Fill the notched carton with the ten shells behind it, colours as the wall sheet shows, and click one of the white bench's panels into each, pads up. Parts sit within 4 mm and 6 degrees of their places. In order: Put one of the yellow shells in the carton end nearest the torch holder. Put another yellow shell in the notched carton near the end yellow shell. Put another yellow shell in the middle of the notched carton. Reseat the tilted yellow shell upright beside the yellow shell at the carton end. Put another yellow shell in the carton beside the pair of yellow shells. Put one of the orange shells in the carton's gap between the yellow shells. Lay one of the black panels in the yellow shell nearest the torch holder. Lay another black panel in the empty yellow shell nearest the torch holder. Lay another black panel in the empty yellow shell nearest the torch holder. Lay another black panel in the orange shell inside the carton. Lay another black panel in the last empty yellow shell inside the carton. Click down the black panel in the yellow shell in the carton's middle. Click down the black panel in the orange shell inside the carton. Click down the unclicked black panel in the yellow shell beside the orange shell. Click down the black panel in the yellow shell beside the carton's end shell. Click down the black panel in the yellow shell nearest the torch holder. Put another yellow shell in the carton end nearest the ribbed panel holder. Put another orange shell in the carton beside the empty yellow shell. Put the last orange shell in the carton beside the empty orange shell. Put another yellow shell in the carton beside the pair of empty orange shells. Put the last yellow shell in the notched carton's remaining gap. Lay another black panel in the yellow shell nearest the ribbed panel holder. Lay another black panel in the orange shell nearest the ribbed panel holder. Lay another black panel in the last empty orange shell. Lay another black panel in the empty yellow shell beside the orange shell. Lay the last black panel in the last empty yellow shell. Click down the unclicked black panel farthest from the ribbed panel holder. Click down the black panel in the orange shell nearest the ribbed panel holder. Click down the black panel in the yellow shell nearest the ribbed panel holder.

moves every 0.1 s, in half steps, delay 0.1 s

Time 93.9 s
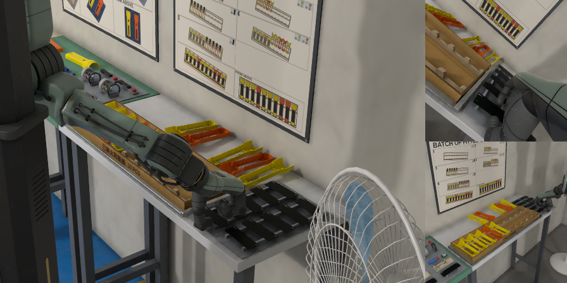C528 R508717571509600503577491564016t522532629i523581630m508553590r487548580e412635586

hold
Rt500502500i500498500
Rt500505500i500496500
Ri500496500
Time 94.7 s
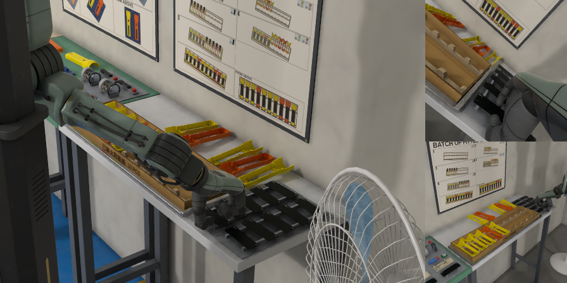C528 R508717571509600503577491564012t522534629i523577631m508553590r487548580e412635586

Rt500506498i501494497
Ri501495498m500500496r500500496
Ri501494498m500500496r500500497
Rm500500496r500500497
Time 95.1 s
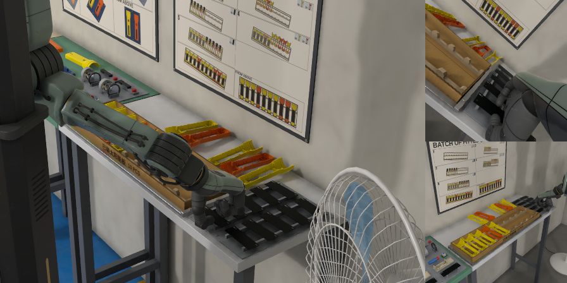C528 R508717571509600503577491564010t522536628i524576630m508552584r487548575e412635586

Rm500500496r500500497
R500500500m500500496r500501497
R500496500
R500486500m500500497r500501497
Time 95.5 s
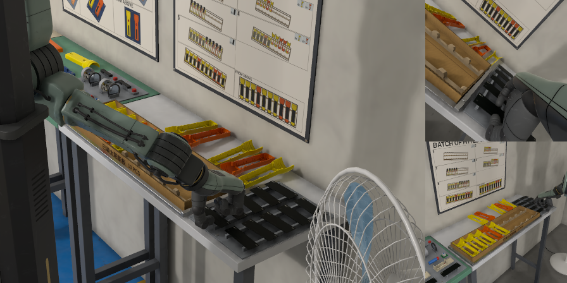C528 R508717571509600503577491564009t522536628i524576631m508552579r487549571e412635586

R500468500
R497452508498494500500m500501498r500501497
R486444529498482498500
R469452554498468498500
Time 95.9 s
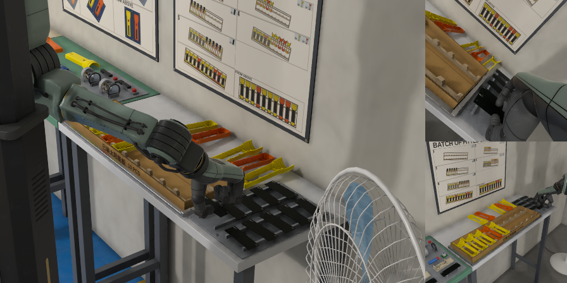C528 R507707574509600502573492568010t522536628i524576631m508553577r487550568e409635588

R453474581496450498500m500501499r500502499
R444494602496438496500
R441500608498434494500
R439500608500434494500
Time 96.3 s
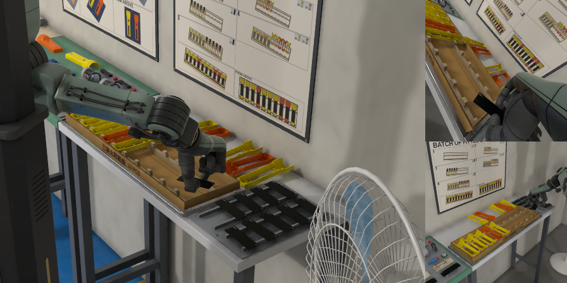C528 R496704594512599502538493592010t522536628i524576631m508554576r487552567e402635590

R439500608500434494500
R439500606502436496500
R440500600502440496500
R444500596504444494500
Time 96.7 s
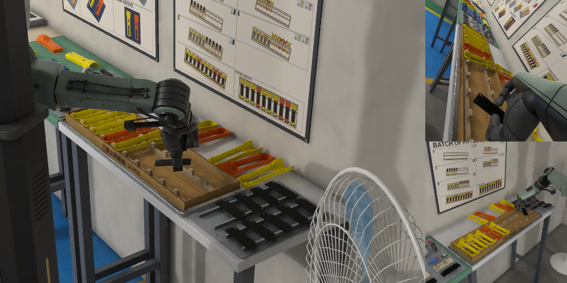C528 R483704617514599506491495599010t522536628i524576631m508554576r487552567e398634586

R444500594504452496500
R444500592504460496500
R444498590506466496500
R444498588506470496500
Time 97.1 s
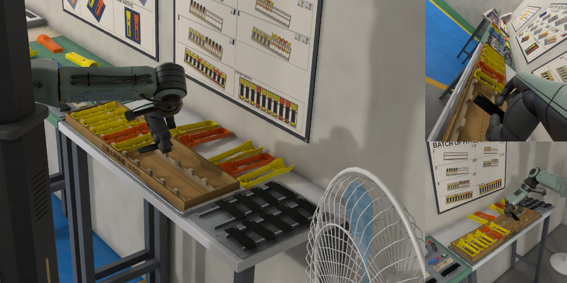C528 R471703638515598511460495592010t522536628i524576631m508554576r487552567e398634582

R443500584506476496500
R441500584506480496500
R439500584506484496500
R439500584506488496500
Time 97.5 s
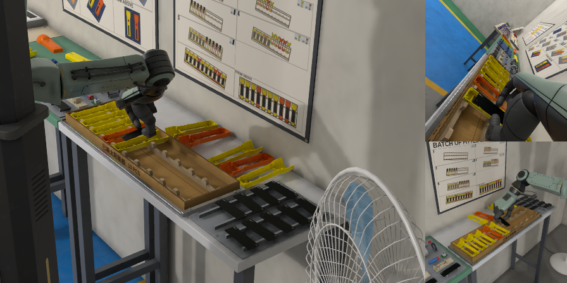C528 R459703656517597515447496584010t522536628i524576631m508554576r487552567e399634577

R439500582506490496500
R439500584506492496500
R437500584508494495500
R437498584508496495500
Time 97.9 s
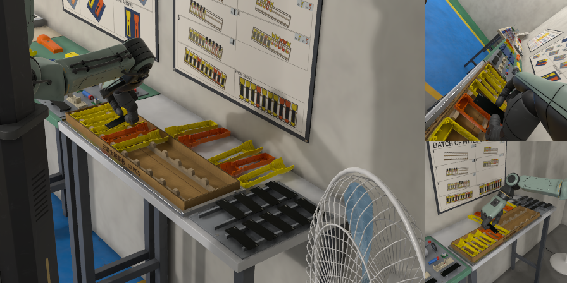C528 R446703675520596518442497581010t522536628i524576631m508554576r487552567e404634575

R435498586506498496500
R432500589506498496500
R432502589506496498500
R437506584506496498500
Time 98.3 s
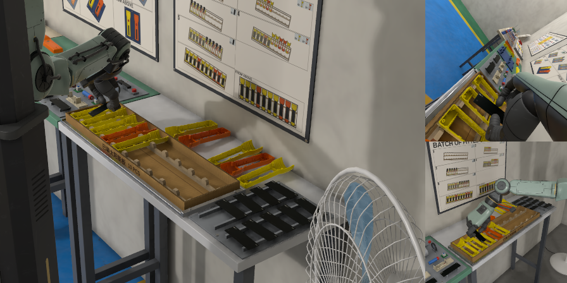C528 R432703694524595521440497580010t522536628i524576631m508554576r487552567e411635581

R456514561506498498500
R474520532504498500500
R489514513
hold
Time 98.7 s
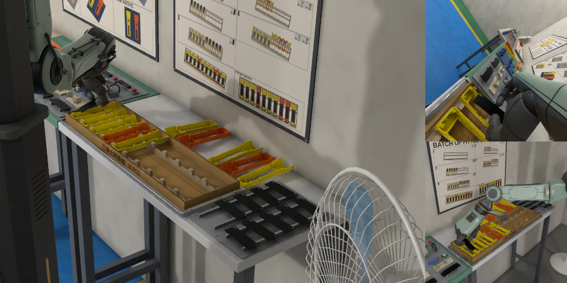C528 R425706703525594523439497579010t522536628i524576631m508554576r487552567e413635586

hold
hold
R502510502502498500500
R504520502502496498500
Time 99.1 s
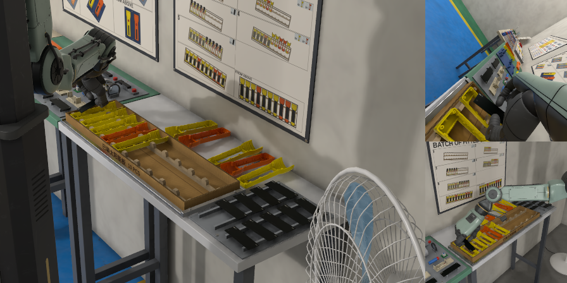C528 R425707703525594524439496579010t522536628i524576631m508554576r487552567e413635587

R504524502
R502522500
R500512500
hold
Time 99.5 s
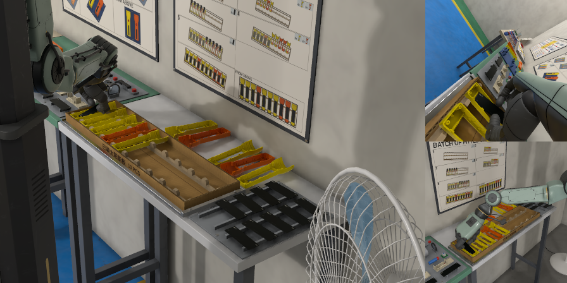C528 R426711703525594525438496578010t522536628i524576631m508554576r487552567e413635588

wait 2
Rt500502499i500497498
Rt500501500i500499500
Rt500499500i500501500
hold
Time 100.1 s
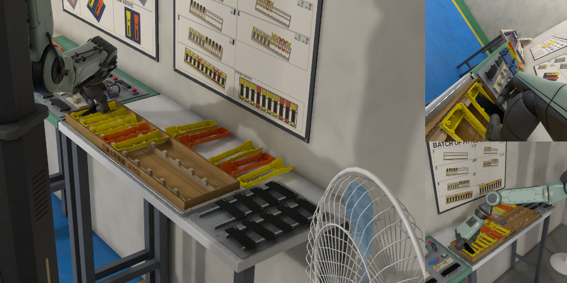C528 R426711703525594525438496578011t522535628i523576631m508554576r487552567e413635588

Rt500498500i500502500
Rt500497500i500503500m500499502r500499502
Ri500503500m500499507r500498506
Rm500498509
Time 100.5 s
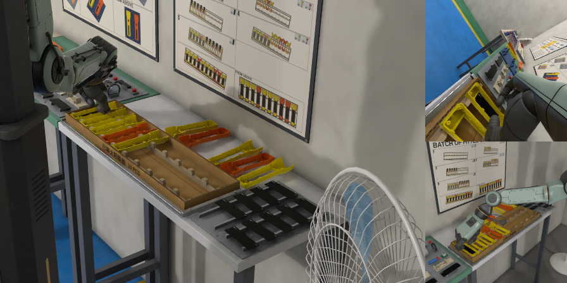C528 R426711703525594525438496578015t522532628i523579631m508553579r487551570e413635588

R502490498m500499509r500499506
R504470496m500500506r500499506
R518464475498500502500m500501504r500499506
R544474443496502504500r500499504
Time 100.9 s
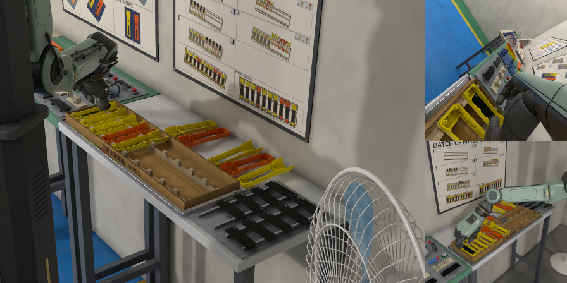C528 R427706701525594524437496578015t522532628i523580631m508552588r487549578e413635585

R563488418496504504500
R568498411496504504500m500500501
R568502411496502506500
R567502414494502506500
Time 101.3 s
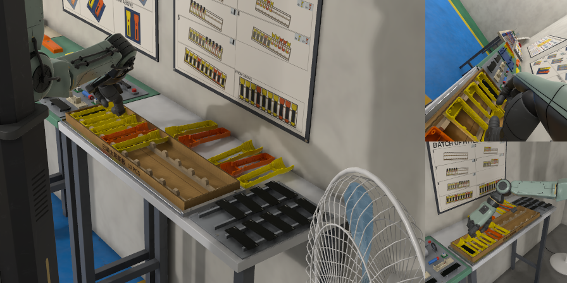C528 R441705682521595523439494579015t522532628i523580631m508553590r487549579e407635577

R565502416494504504500
R565504418494506504500
R565504416494508504500
R565502416494510504500
